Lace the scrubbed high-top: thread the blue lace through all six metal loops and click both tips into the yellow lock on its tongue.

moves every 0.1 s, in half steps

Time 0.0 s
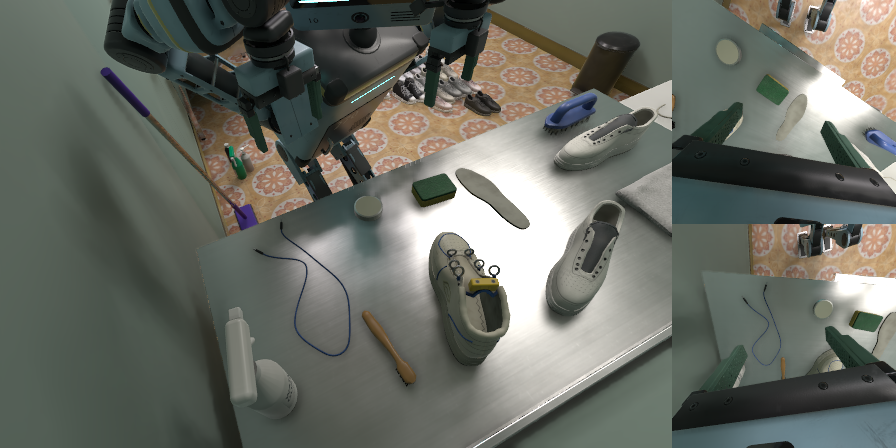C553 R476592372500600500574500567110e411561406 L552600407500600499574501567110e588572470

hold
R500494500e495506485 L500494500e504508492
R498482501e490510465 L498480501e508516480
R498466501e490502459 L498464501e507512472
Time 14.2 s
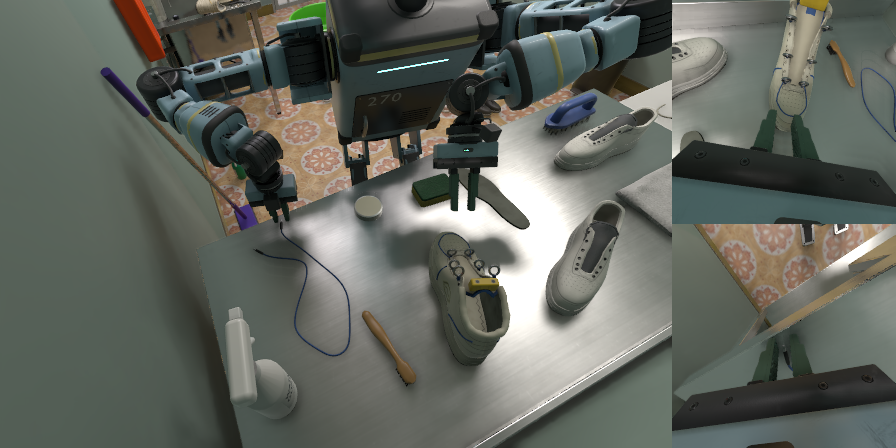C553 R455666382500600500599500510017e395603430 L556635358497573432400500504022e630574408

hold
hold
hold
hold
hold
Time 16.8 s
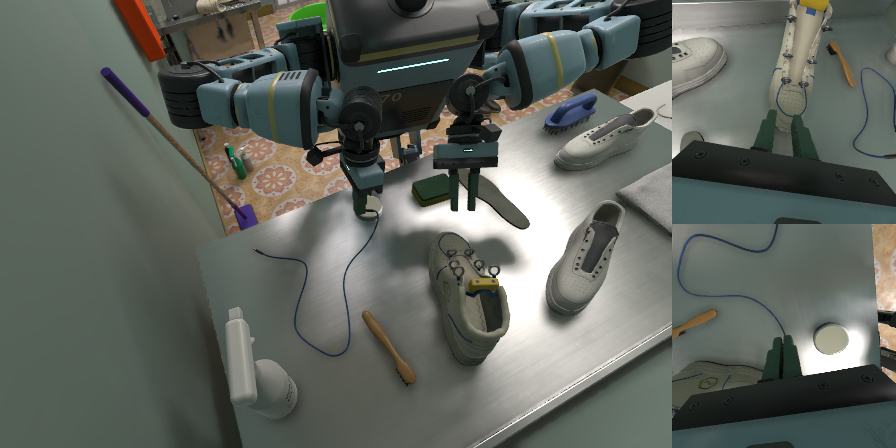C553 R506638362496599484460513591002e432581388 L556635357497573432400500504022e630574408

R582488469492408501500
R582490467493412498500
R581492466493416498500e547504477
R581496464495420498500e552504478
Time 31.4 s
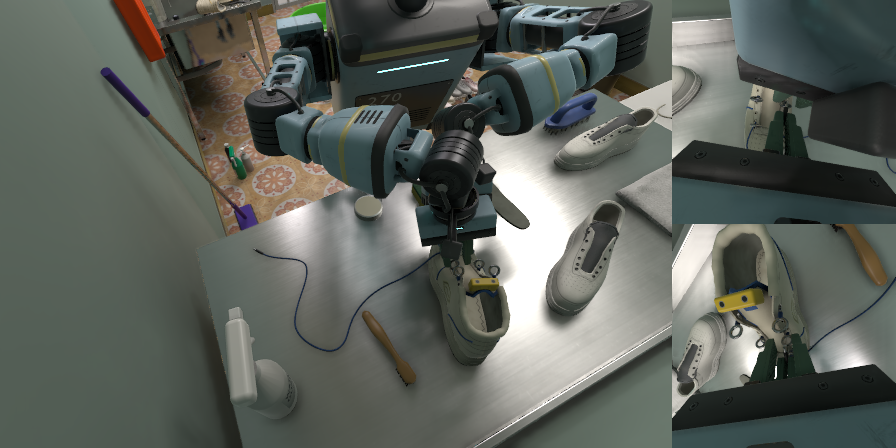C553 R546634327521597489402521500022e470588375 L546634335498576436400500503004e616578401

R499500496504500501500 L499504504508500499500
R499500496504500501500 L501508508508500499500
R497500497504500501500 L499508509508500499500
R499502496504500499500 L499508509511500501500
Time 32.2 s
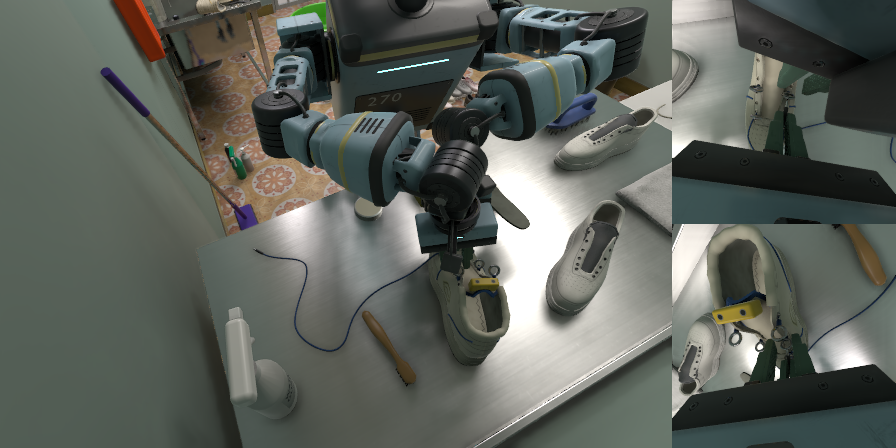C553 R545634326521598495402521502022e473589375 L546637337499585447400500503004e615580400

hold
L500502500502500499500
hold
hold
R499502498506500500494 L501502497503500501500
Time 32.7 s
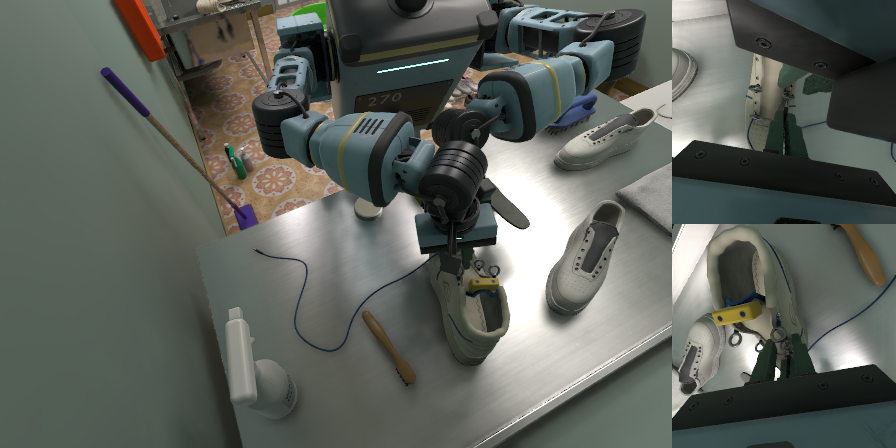C553 R545634326521598495402521502022e473589375 L546638336499586448400500503004e614580400

R499502498510500499500 L500502494504500501500
R500502500506500500500 L501504491500500500500
R500502500498500501500 L501506489494500500500
R502502499492500501500 L501506489485500501500e503492503
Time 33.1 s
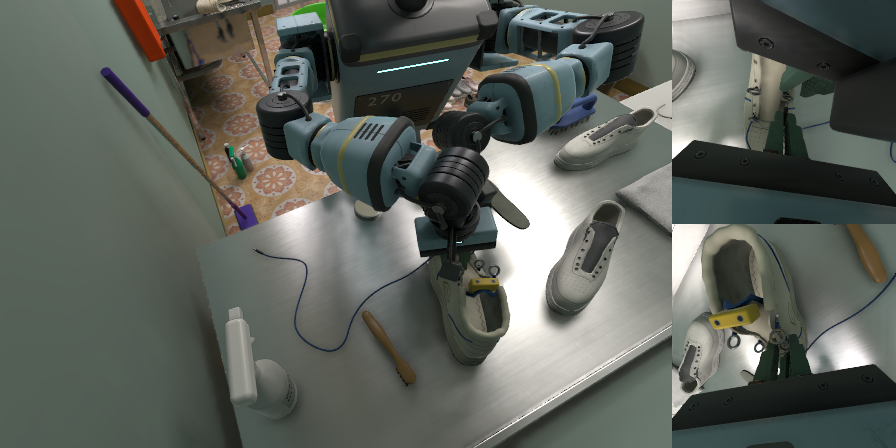C553 R545634326521598499402521502016e475590374 L546638335498586448400500503004e614581400

R501502497484500501500 L501506491479500501500e505494502
R502502499477500500500 L501504491473498501500e508494504
R500502500475500500500 L501506491470498500500e503498501
R500500500473500501500e470484506 L499502492468500500500e504502501
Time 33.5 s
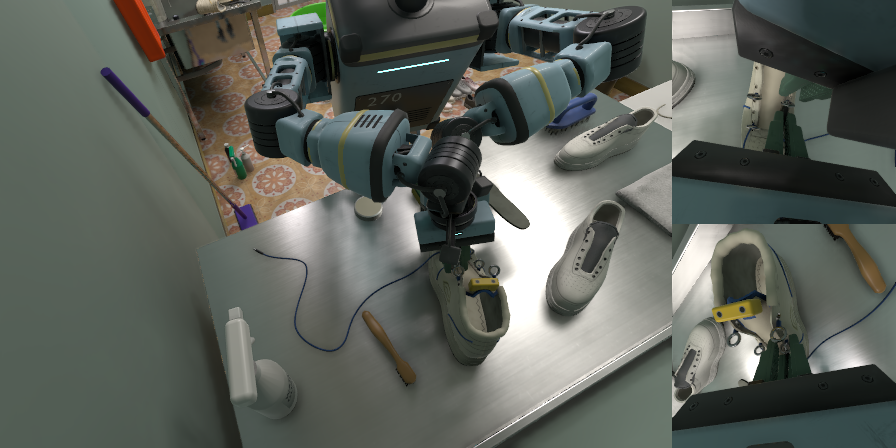C553 R545635325520597484402520499016e469588375 L546640333499574433400500502004e615580400

R502502499470500500500 L499500492468502500500
R503504501472498499500 L499500492468500500500
R503506501473498501500 L499502492471500502500
R501506497473500501500 L498500494473500501500
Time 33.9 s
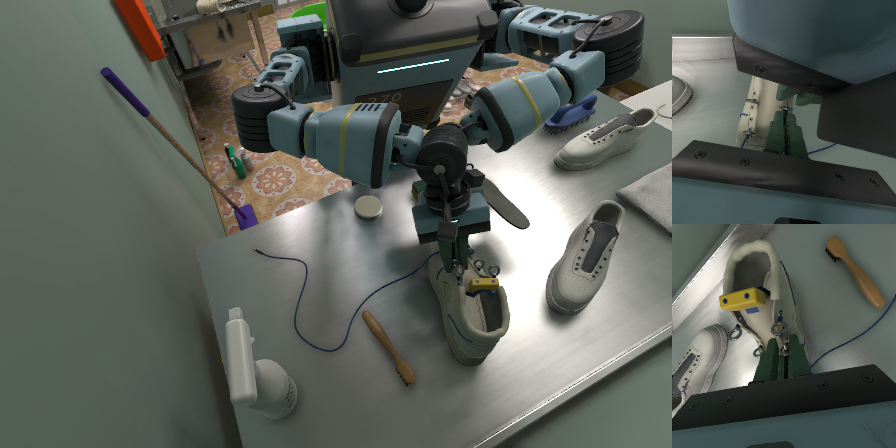C553 R546636325520591463402519494016e464586376 L546640331498557418400500502004e616582400

R503506497475500500500 L499498496475500500500
R502504499485500501500 L499500498485500501500
Re500492500
hold
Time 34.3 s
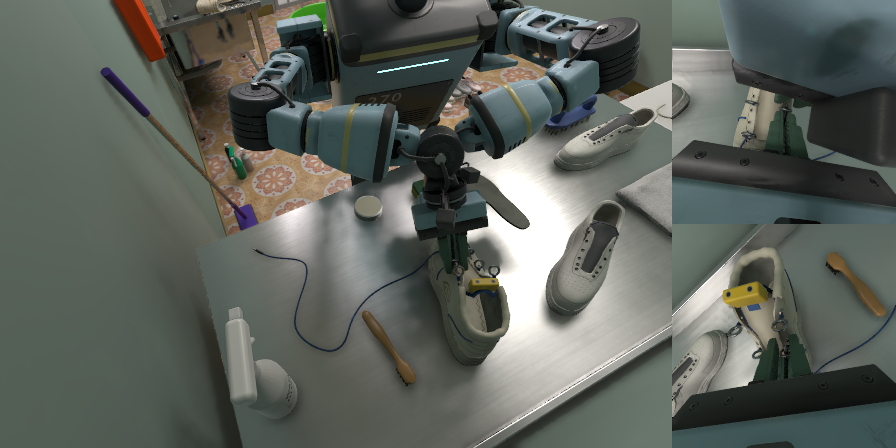C553 R546637325519586453402518492016e463585376 L546640331498547412400500502005e615584399

R500500500500500500500 L500500500
hold
hold
R499500498 L498498501
hold
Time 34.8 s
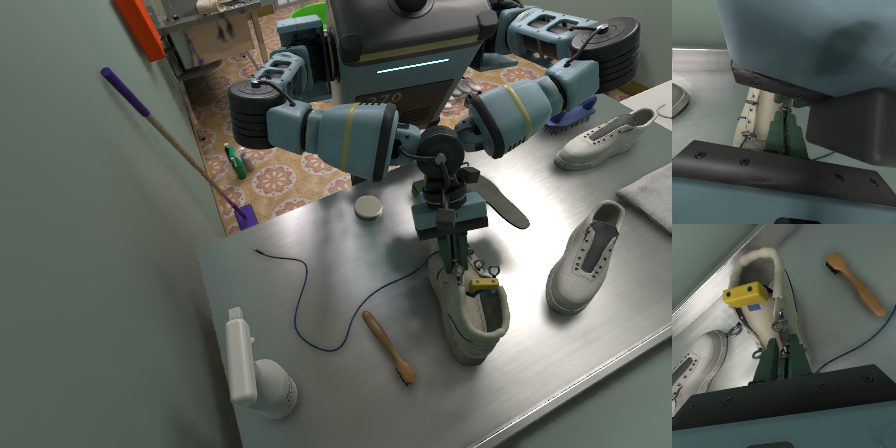C553 R546636325519586453402518492016e463584376 L546640331498547412400500502005e615584399

hold
L500500500
hold
hold
R500502500500500500484
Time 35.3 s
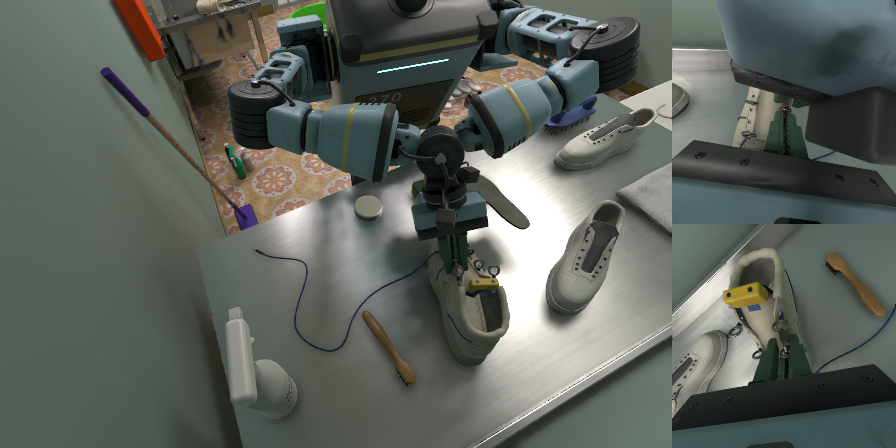C553 R546636325519586453402518492016e463584376 L546640331498547412400500502004e615584399

hold
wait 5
L500500500500500500510
hold
hold
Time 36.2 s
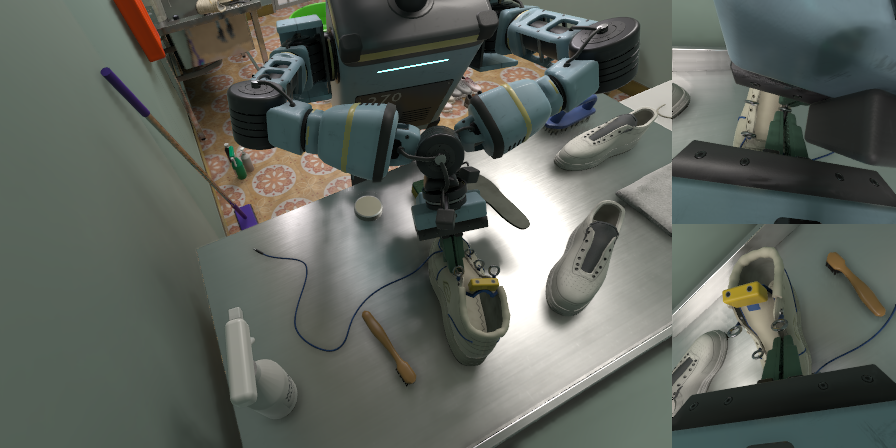C553 R546637325519586453402518492002e463584376 L546640331498547412400500502004e615584399

hold
hold
hold
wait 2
R501500497494496502500 L500496506496500499500
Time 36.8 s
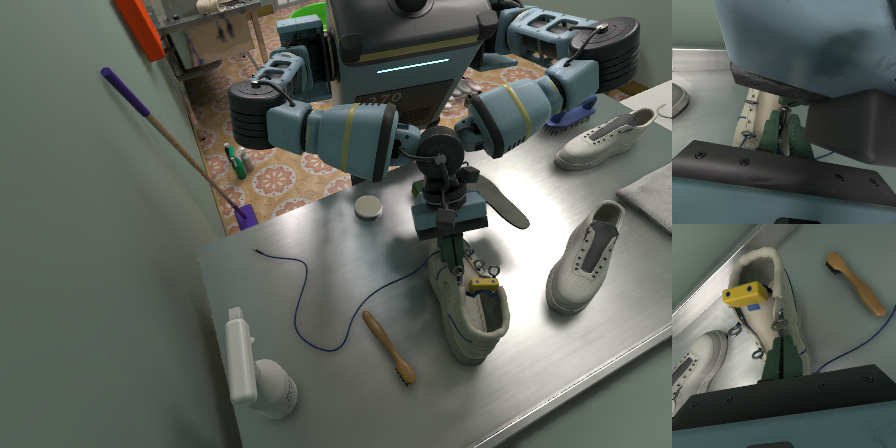C553 R546637325519586453402518492002e463585376 L546639331498547412400500502014e615584399

R502498495481490507500 L501490515487500500500
R504496492474484511500 L502486523485500501500
R506494494476478517500 L502486525490500501500
R508492493480474522500 L502490523492500501500
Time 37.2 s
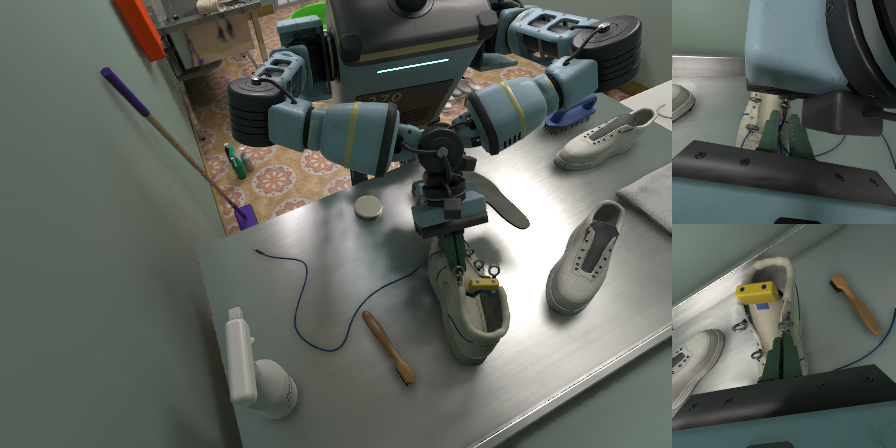C553 R547636324519579442403507479002e463583377 L546637335498540408400500502014e616584400

R512490492484474522500 L501498521492500501500
R514488491486476522500 L500502517492500501500
R514488491486478522500 L499502509491500499500
R512488492487482517500 L501502502491500499500
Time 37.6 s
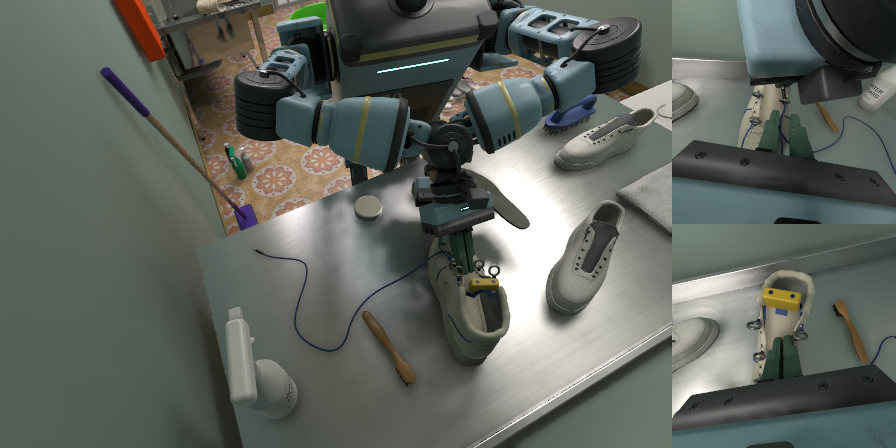C553 R549633322517575436409488461002e467580377 L546637339498533406400500502014e616585399

R513486494489490510500 L499500496494500500500
R509482495 L499496490496500499500
R505480496497502497500 L499492485
R502478499499508492500 L496490482498500501500
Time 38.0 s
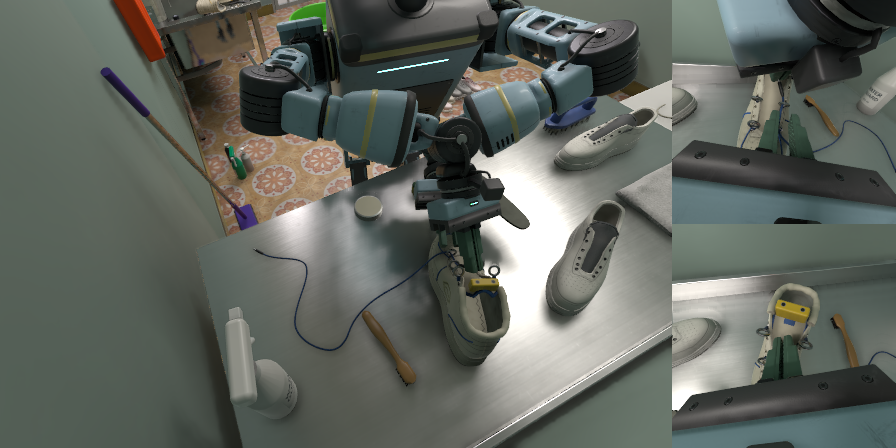C553 R551630321517572433411482459002e469579377 L546636337498530405400500502014e615585399

R497478503502512489500e495490504 L493486481496500501500
R491480503505514483500e489490504 L495484479
R485484505508518480500 L495482479
R480488505512520479500 L495480479
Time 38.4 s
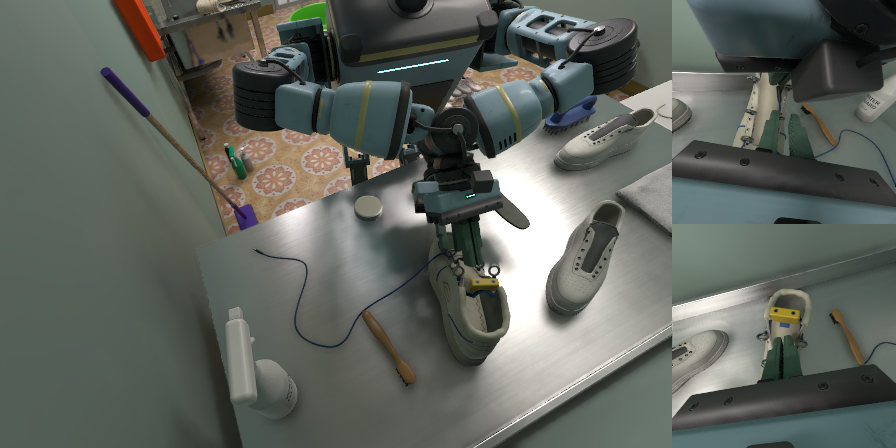C553 R550625322518572433405494469002e466577378 L545632332498528404400500502014e614584399

R480494503514522478500 L495482480502500499500
R479498501516524478500 L499482484
R482502502516524480500 L500486487
R486502503512518485500 L501490491
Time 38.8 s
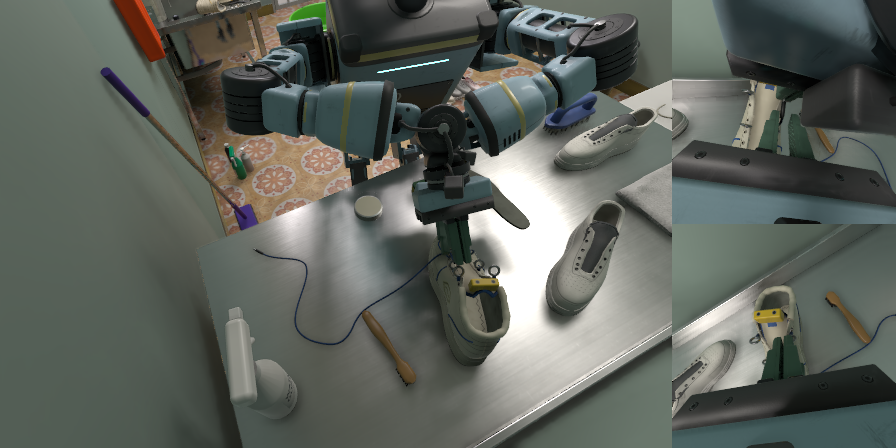C553 R545625322519577439402513486002e461579378 L544629329498529404400500502014e614583399

L501494496
hold
hold
hold
L500500500500500500486
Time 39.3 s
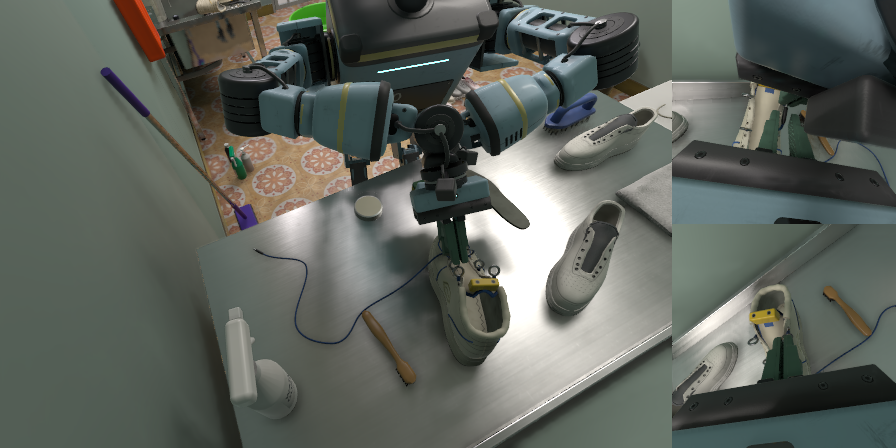C553 R544625322519578440402516490002e461579378 L544628328498529404400500502014e614582399

hold
hold
hold
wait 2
R500500500500500500520
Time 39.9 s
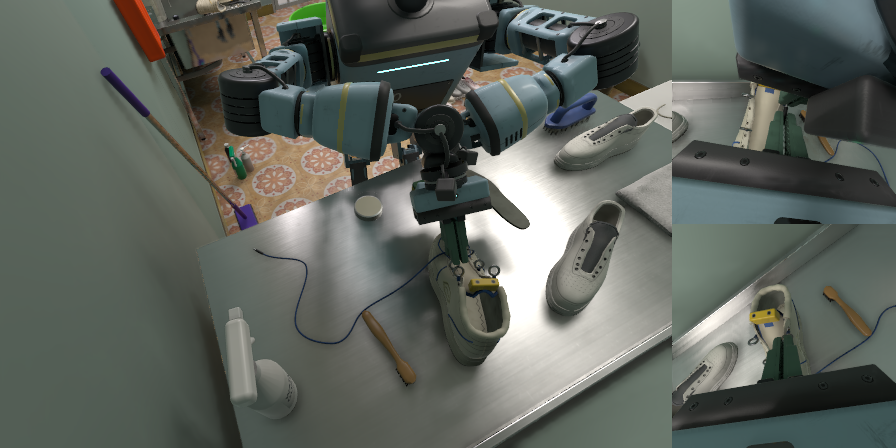C553 R544625322519578440402516490002e461579378 L544628328498529404400500502004e614582400

hold
hold
hold
hold
hold
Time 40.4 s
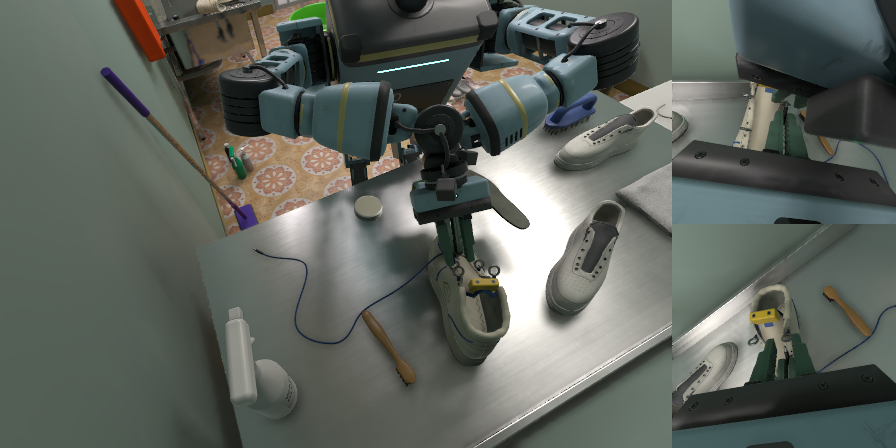C553 R544625322519578440402516490022e461579378 L544628328498529404400500502004e614582400

R499500498499500498500 L500502500502500499500
R497498497497500499500 L500504500504500501500e494490502
R496496495496500499500 L497508499504500501500e496492501
R498496494 L499512498e499506498
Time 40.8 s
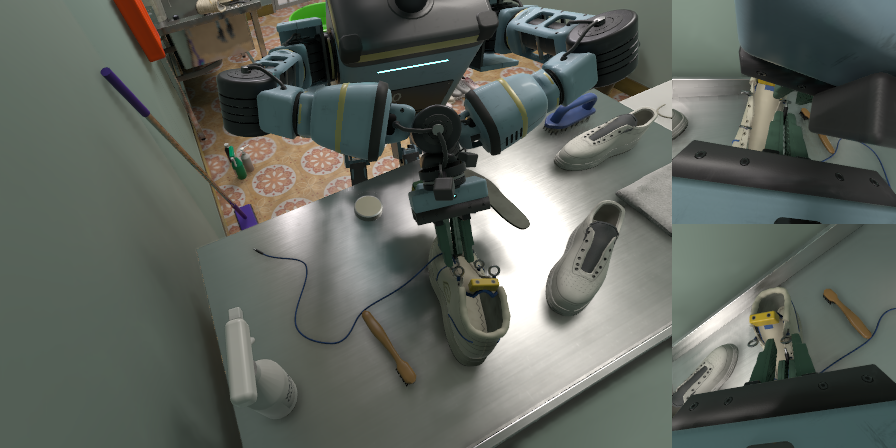C553 R544624322519576438402516489022e460579378 L544629328498531405400500502004e613581400

R497496492498500501500 L501514497502500499500
R497498492498500501500 L501516496504500499500
R497494492 L500510494
R498498494498500501500 L500512494503500501500
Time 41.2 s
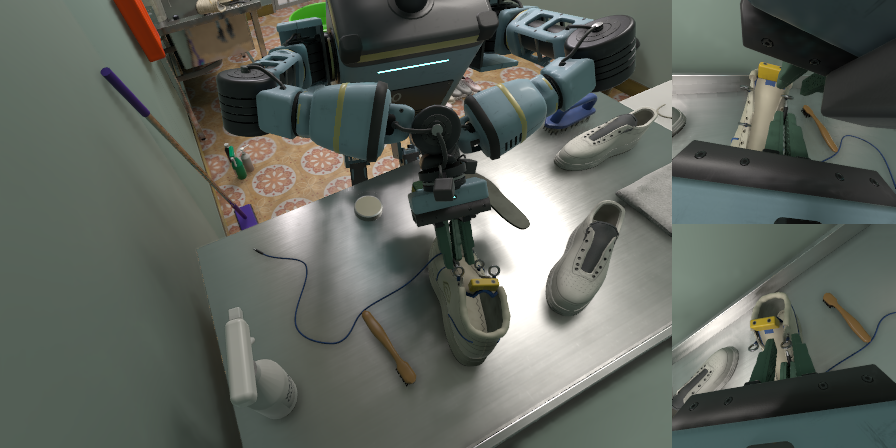C553 R544623320519575437402516489022e460579378 L544632327498533406400500502004e613583399

R499500496498500501500 L499508496503500501500
R499500498 L499504498
hold
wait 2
R499502498498500501494 L501498497502500499500
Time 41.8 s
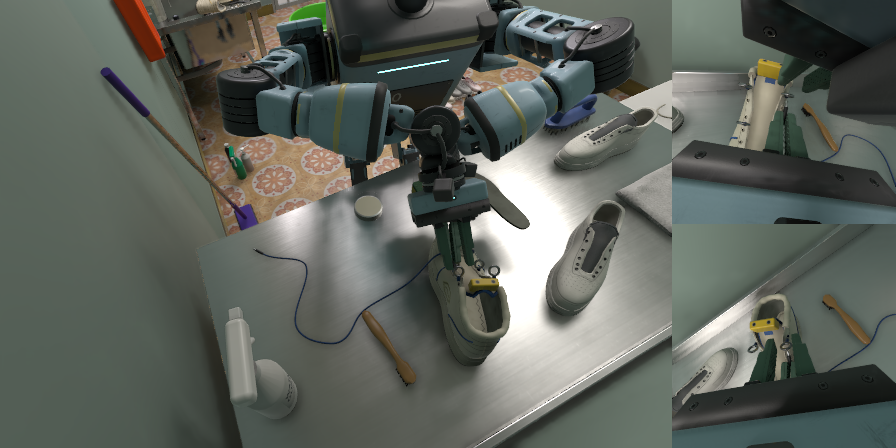C553 R543623320519575437402516489022e460579378 L544633326498534406400500502004e613584399

R501502496 L500496494
R501504496497500499500 L501494491498500501500
R501506496 L499496492494500500500
R500508494496500499500 L499496492492500501500
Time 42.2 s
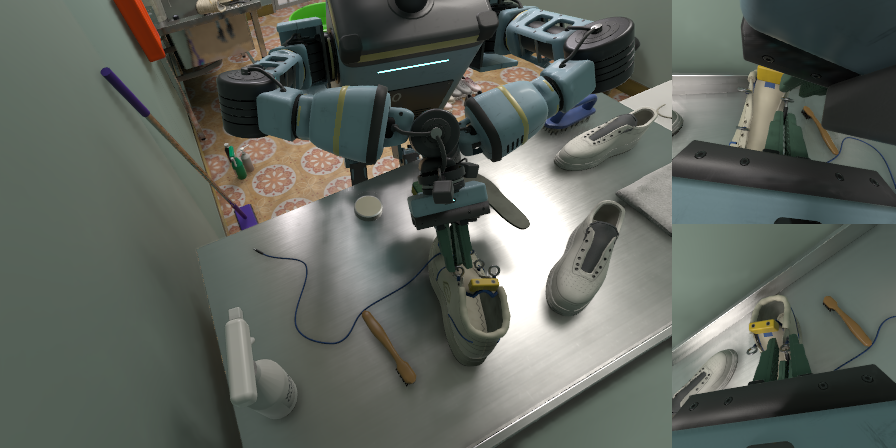C553 R543624319519574435402516489016e460580378 L544632325498533406400500502004e613584399

R502506493494500500500 L499496490489500499500
R504506494494500500500 L501496489489500499500
R504506494494500500500 L501494491489500499500
R502506495494500500500 L502494493490500501500
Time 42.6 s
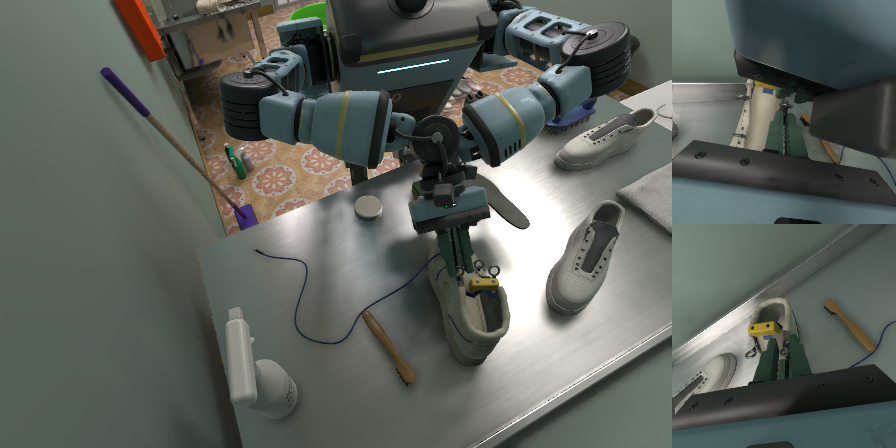C553 R544626317519571432402515488016e460581378 L544631323498525403400500502004e612585398

R501506497494500500500 L500496494490500501500
hold
hold
hold
R500500500500500500484
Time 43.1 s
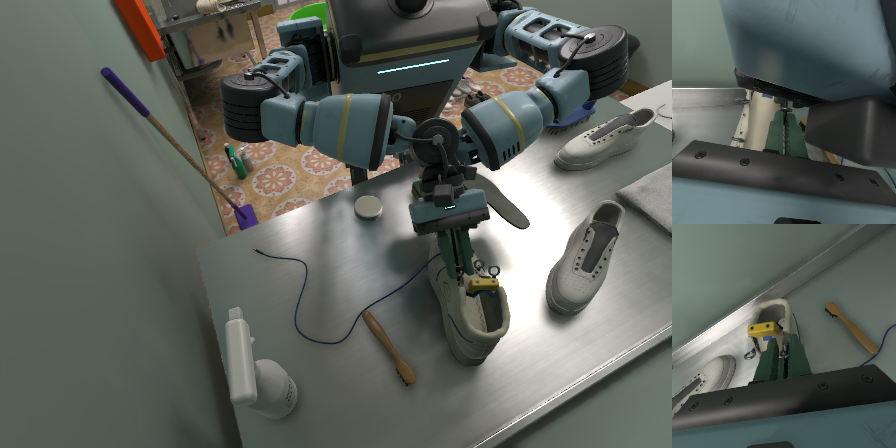C553 R544626317519569430402515488016e460582377 L544630322498521402400500502004e611587398

hold
hold
hold
hold
hold
